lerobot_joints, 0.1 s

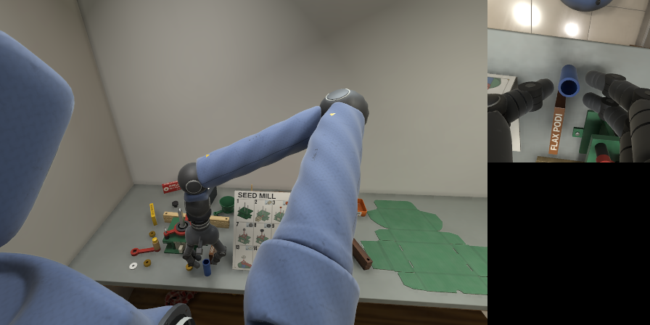R joints 107 18 -114 132 -66 0 100, 503 -3 75, 0 0 -100, -17 98 0, 38, tips 0 -30 176, 15 29 178, -15 30 178. Torso joints 684. Base. Camera 10 -239 798, 84 16 -51, 19 -98 -1
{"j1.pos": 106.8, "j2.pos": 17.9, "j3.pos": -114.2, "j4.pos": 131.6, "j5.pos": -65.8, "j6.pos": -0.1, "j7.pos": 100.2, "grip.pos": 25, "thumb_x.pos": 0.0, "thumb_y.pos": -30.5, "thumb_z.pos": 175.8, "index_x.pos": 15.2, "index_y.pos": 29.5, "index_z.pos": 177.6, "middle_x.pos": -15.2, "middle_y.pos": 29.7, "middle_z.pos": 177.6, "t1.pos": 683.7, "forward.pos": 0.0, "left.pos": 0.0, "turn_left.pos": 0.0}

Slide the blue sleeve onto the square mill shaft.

{"j1.pos": 106.1, "j2.pos": 17.7, "j3.pos": -115.2, "j4.pos": 131.5, "j5.pos": -65.3, "j6.pos": -1.5, "j7.pos": 100.1, "grip.pos": 26, "thumb_x.pos": 0.0, "thumb_y.pos": -31.9, "thumb_z.pos": 176.9, "index_x.pos": 15.2, "index_y.pos": 31.0, "index_z.pos": 178.7, "middle_x.pos": -15.2, "middle_y.pos": 30.2, "middle_z.pos": 178.6, "t1.pos": 684.2, "forward.pos": 0.0, "left.pos": 0.0, "turn_left.pos": 0.0}
